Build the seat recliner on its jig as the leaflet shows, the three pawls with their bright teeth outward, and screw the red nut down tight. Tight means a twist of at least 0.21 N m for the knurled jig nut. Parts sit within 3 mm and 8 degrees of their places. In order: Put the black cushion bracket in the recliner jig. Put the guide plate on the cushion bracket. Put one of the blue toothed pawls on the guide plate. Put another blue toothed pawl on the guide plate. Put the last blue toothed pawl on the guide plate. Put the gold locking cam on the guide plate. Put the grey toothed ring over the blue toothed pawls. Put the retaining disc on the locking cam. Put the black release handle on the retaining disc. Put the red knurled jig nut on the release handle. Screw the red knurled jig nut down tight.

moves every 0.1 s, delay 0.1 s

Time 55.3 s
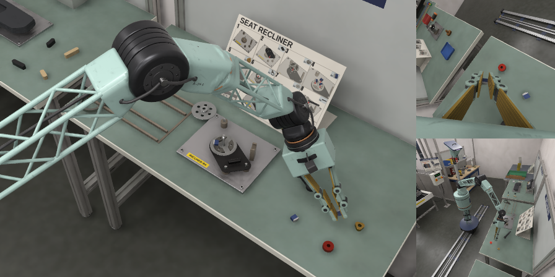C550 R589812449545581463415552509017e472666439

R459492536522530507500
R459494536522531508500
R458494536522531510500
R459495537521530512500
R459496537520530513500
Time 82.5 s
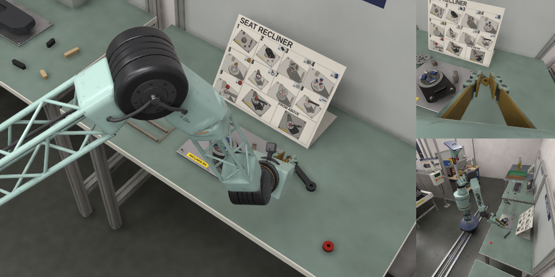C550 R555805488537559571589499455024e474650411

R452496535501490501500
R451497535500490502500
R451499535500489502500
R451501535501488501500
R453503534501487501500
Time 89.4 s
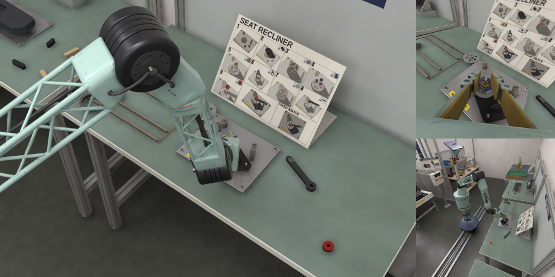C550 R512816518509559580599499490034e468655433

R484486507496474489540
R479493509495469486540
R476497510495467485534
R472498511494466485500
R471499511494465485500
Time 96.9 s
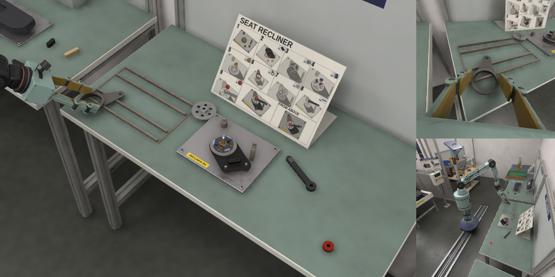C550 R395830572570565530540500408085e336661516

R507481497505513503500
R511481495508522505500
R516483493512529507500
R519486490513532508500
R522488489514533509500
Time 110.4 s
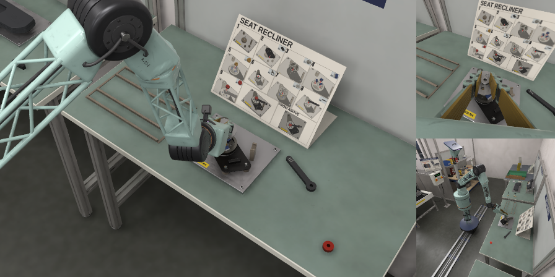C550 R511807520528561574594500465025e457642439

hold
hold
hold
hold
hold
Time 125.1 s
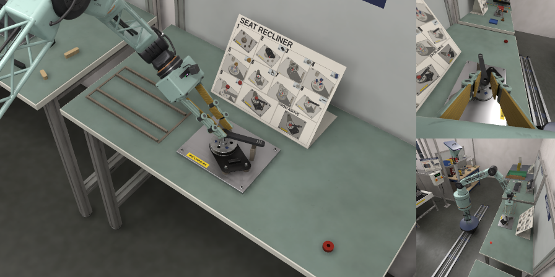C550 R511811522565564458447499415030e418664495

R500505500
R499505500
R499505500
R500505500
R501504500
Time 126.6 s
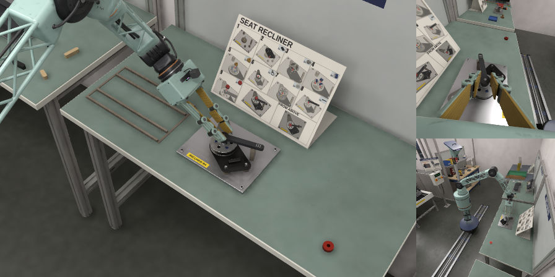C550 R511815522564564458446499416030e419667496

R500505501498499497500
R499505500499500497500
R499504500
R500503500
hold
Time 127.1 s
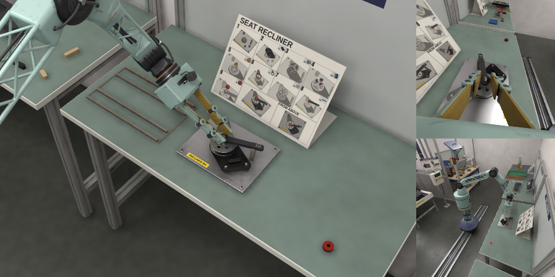C550 R511817522567561458447500415030e418671498

hold
hold
R500500500500500500510
R500500500500500500508
hold
hold
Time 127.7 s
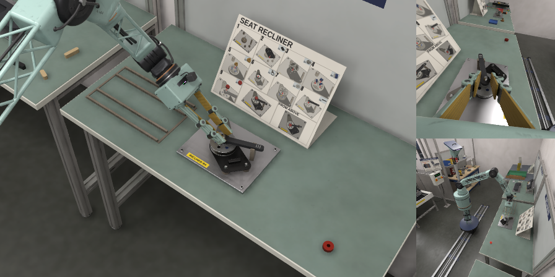C550 R511818522567561458447500415036e418671498

hold
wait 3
R500495499
R502489497501502500514
R507483491504507501500
R514482483508513502500
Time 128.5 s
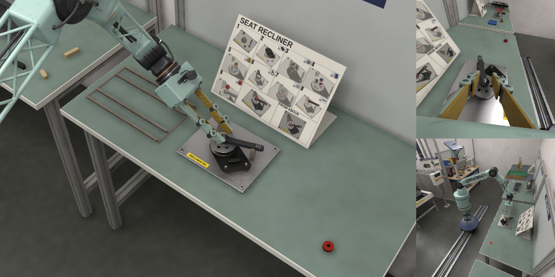C550 R511815521567561457445501416042e418669498

R524486471513519503500
R532491463516523503500
R537497457516524503500
R538499454515523503500
R539499453514520503500
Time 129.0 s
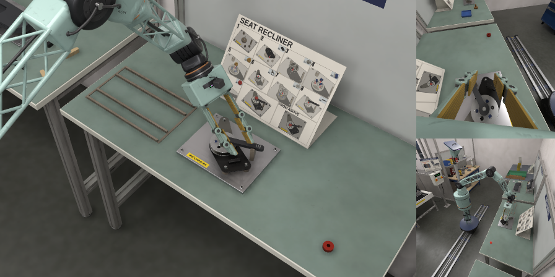C550 R526810504547574452419516444053e432661484

R539501453513519503500
R539503454512518503500
R539504454512517502500
R539503453512517502500
R539504453512516501500
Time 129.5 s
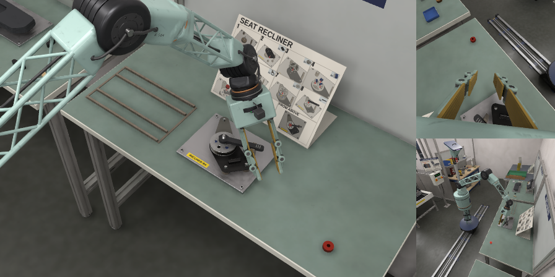C550 R546811480527586458404520479053e452659462

R539506454512516501500
R538506454512517502500
R538507454512518502500
R539508454513519501500
R539510454514520501500
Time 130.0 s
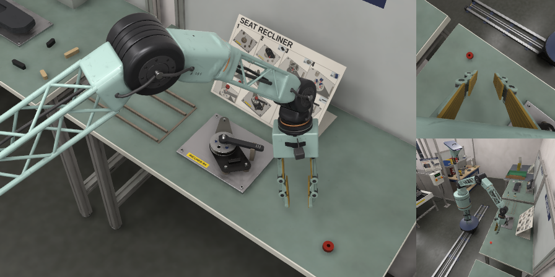C550 R567814456512595470403517515053e470664439

R538511455515521502500
R535512458516522502500
R530513464516522501500
R522511474513518500500
R513508485509512500500
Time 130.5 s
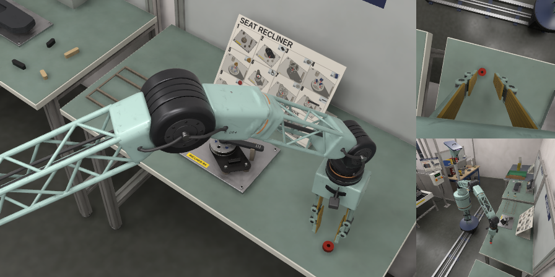C550 R585820434500600493416503555053e486675414

R506503495505506499500
hold
hold
hold
hold
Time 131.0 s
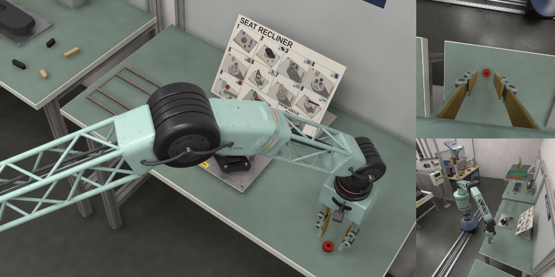C550 R588821432500600500421500561053e489677407

hold
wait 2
R499504500
R499510500
R499518501500499500500
R499522501
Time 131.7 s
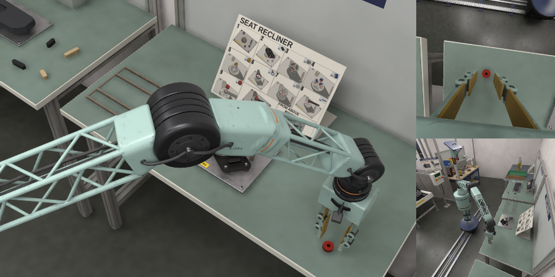C550 R587823432500600500421500561053e489678407

R499522501500499500500
R499518501
R499513500
R500508500
hold
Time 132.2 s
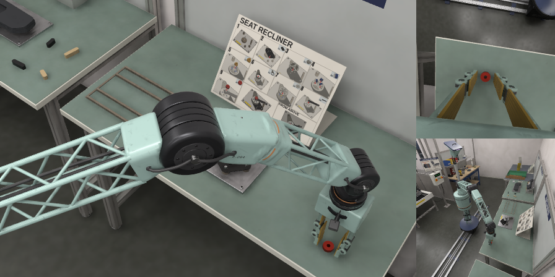C550 R587833432500600499420500560053e491685408

R500500500
hold
hold
R500500500500500500467
hold
hold
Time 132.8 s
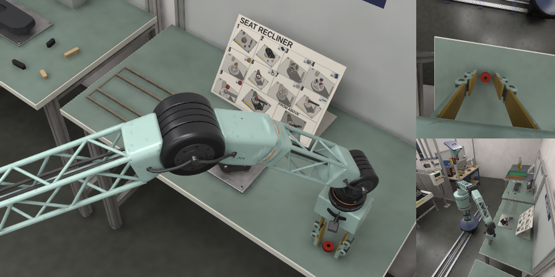C550 R587833432500600500420500560053e491685408

hold
hold
hold
hold
hold
R500496500
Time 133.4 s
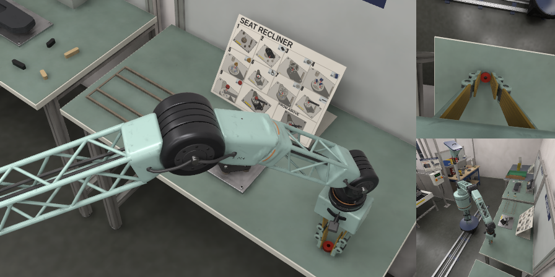C550 R587833432500600500420500560031e491685408

R499491501500499500500
R497483504500494500500
R494477508500487500500
R487474516500478500500
R480473524500471501500
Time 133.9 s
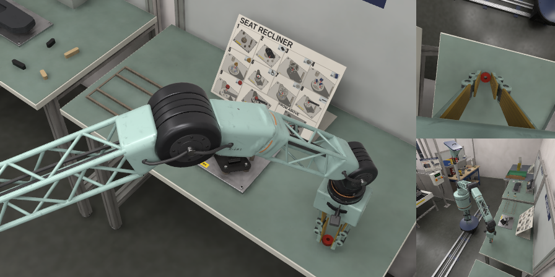C550 R585826435501600500413501549031e489679408

R474475531499467501500
R470477536499466502500
R468480539499467502500
R467483541500469502500
R466486542500470501500
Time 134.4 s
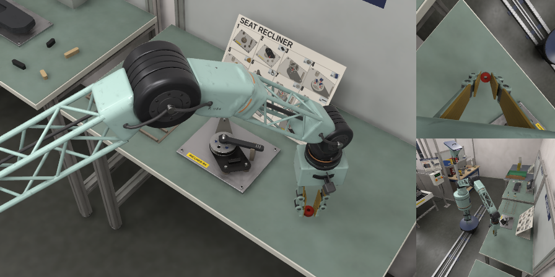C550 R570814452501600499400501491031e479663418

R465487543500471501500
R464489543500472502500
R465490543500473502500
R465492542500473502500
R465493543501473501500
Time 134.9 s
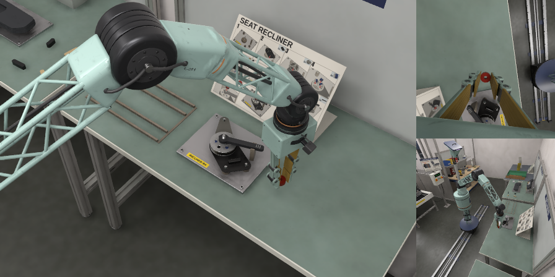C550 R551808475501600499419500442031e468652432

R464494543501472501500
R464495543501472501500
R464496544500471502500
R465497544500470501500
R465500543500468501500
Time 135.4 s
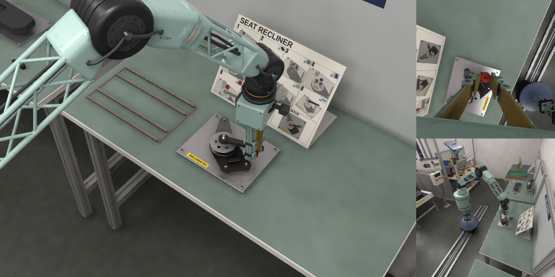C550 R532805497501600499459500409031e456647445

R466501541501467501500
R468502538501466501500
R472504533501466501500
R478507525501469501500
R485510518501475501500
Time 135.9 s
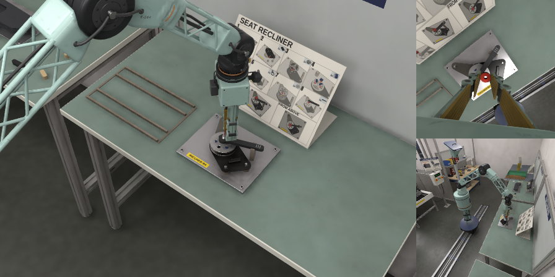C550 R516806517501600499520499402031e446646458

R492509510501485501500
R497507504501493501500
hold
hold
hold
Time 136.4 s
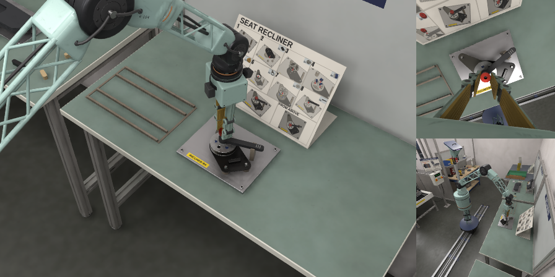C550 R513810521500600500539500408031e445648462

R500500501
hold
hold
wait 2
R500502500
R500504500
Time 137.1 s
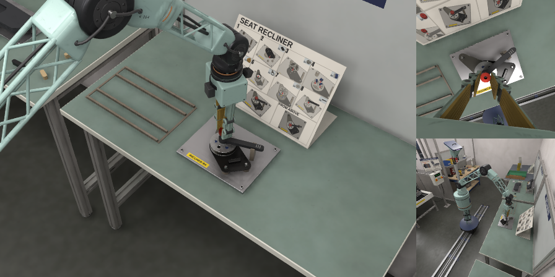C550 R513810521500600500539500408031e445648462

R501506500
R500506500
R500506500
R500506500
R500506500
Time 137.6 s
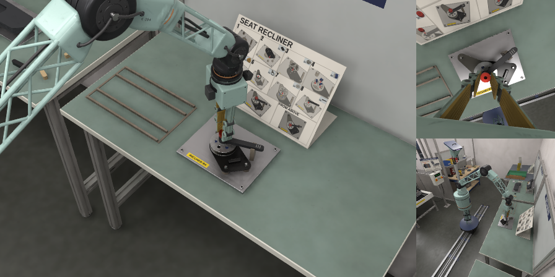C550 R513813521500600500539500408031e446650462

R500505500
R499503500
R500500500
hold
hold
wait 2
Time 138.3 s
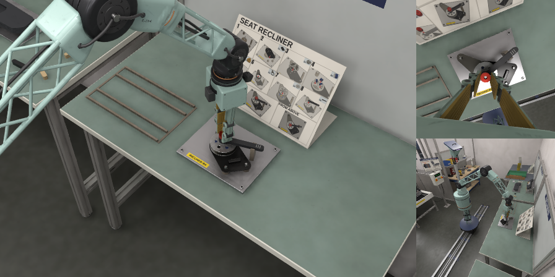C550 R513814521500600500539500408031e446651462

hold
R500500500500517500500
R500500500500534500500
R500500500500541500500
R500500500500541500500
R500500501500541500500
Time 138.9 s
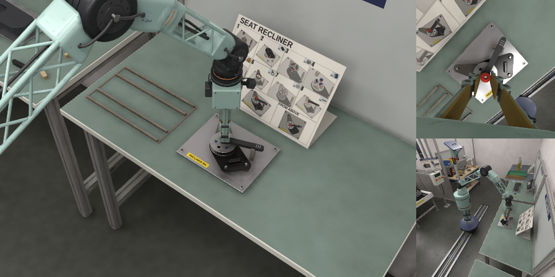C550 R513814521500600500493500400031e446651462

R500500501500541500500
R500500501500541500500
R500500501500542500500
R500500501500542500500
R500500501500541500500
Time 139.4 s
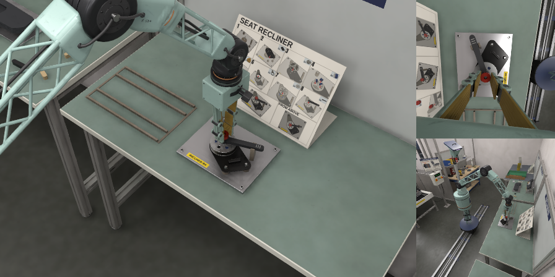C550 R513814521500600500425500434031e446651463

R500500501500541500500
R500500501500541500500
R500500502500541500500
R500500502501541500500
R501500502501542500500
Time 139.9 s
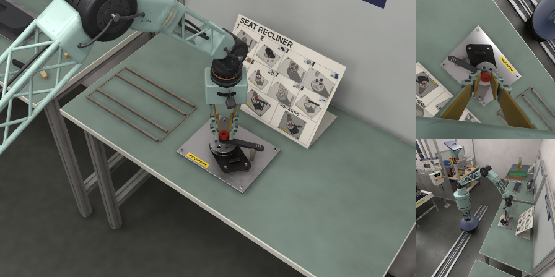C550 R513814521500600499400500504031e446651463

R501500501501541500500
R501500502500541500500
R501500502500541500500
R501500502501541500500
R501499501501541499500
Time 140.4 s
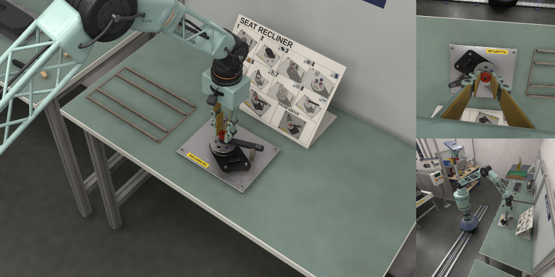C550 R512814521499600499431500572031e446652463

R501499501501542499500
R501499501500542500500
R501499501500541500500
R501499501500541500500
R501499501500541499500
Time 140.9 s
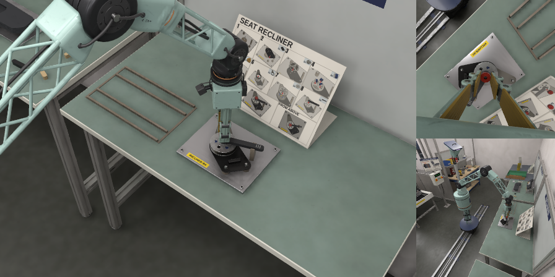C550 R512814521500600500500500600031e446651463

R501499501500542499500
R501499500500541500500
R501499500501541500500
R501499500500541500500
R501499500500542499500
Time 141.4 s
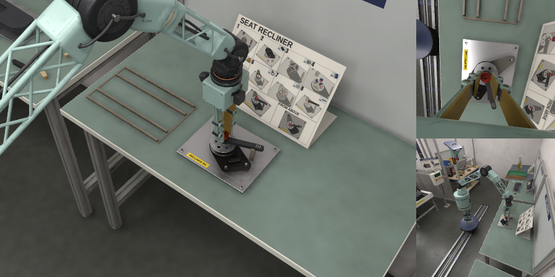C550 R512814521500600500569500572031e446651463

R501499500500542500500
R501499500500541500500
R501499500500541500500
R501499500500541499500
R501499500500541500500
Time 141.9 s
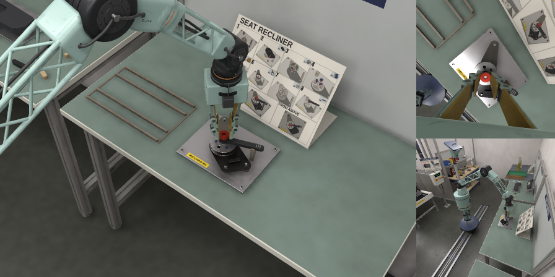C550 R513814521500600500600500504031e446651463

R500499500500542500500
R500499500500542499500
R500499500500531499500
R500499500500514500500
hold
